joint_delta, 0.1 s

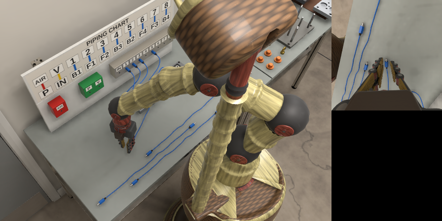R joints -41 -20 79 81 -1 40 -87, 359 287 66, 0 -1 -100, 78 63 -1, 23. Torso joints 258. Base. Camera -272 497 1287, 48 -30 -83, -50 -86 2

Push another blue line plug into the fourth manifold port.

R502502504500503491496500 B500500500
